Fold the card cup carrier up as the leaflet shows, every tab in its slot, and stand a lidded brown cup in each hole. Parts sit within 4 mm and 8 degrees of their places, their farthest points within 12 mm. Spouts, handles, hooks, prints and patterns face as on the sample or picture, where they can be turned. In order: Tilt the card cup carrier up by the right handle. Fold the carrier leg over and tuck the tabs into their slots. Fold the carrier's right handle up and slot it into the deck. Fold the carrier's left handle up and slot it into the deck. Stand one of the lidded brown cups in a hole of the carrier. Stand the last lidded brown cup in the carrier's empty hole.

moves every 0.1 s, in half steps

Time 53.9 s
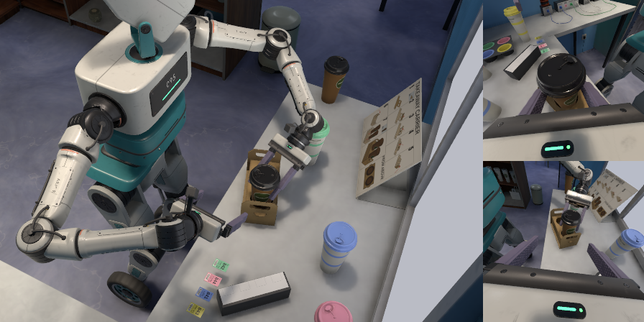C550 R502774440541558571586500450128e400747393 L530806476443557441428500570075e541746582

hold
hold
hold
hold
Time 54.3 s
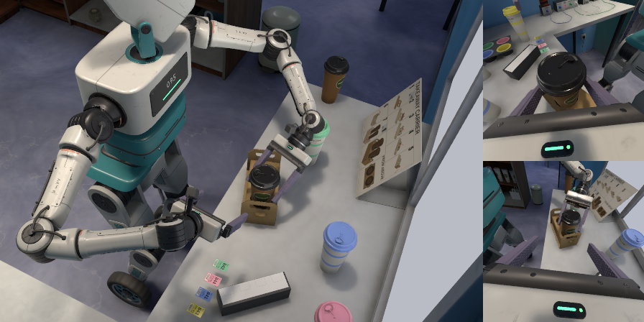C550 R502774440541558571586500450128e400747393 L531806476443557441429500570100e541746582

hold
hold
hold
L505494507500496500500
L515482520500492500500
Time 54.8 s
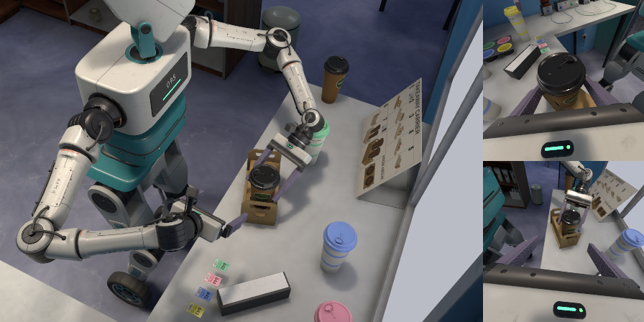C550 R502774440541558571586500450128e400747393 L531805477444557441427500569100e541746583

L527470536500490500500
L535462545500488500500
L539456553500484500500
L541452560500480500500
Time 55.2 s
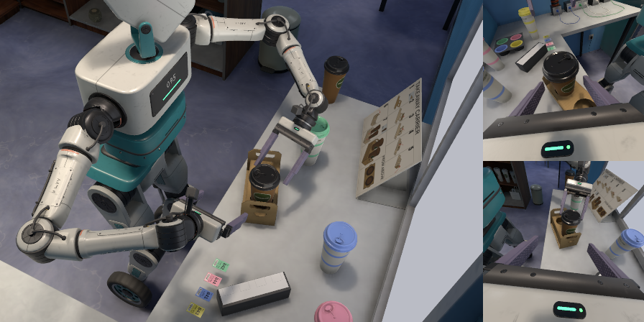C550 R502774440541558571586500450128e400747393 L539797488451558435420500560100e540741595

L540448570500476500500e476468584
L540452580500472500500e466468594
L540456589500468500500e452472604
L538462597499466502500e441482602
